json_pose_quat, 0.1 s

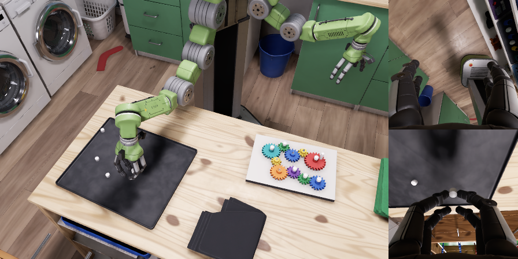R 350 -710 113, 13 -23 -96, 85 52 -1, 13, tips 18 -14 146, 18 15 146, -18 12 145, -18 -12 145. L 397 349 97, 0 0 -100, 0 -100 0, 126, tips 18 74 147, 18 -74 147, -18 -74 147, -18 74 147. Base. Camera 1037 -808 1148, -55 30 -78, 52 85 -4
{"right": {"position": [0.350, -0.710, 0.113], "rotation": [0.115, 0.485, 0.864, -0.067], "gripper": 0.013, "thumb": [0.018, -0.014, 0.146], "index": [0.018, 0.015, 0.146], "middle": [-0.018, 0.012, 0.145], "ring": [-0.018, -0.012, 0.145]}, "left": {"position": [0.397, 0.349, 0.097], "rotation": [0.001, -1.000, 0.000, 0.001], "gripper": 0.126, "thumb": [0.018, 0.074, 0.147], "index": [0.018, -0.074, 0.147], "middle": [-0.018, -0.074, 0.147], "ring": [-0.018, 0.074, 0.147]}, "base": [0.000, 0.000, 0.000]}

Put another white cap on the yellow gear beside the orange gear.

{"right": {"position": [0.368, -0.670, 0.112], "rotation": [0.114, 0.444, 0.887, -0.057], "gripper": 0.000, "thumb": [0.018, -0.013, 0.145], "index": [0.018, 0.013, 0.146]}, "left": {"rotation": [0.000, -1.000, 0.000, 0.001]}}
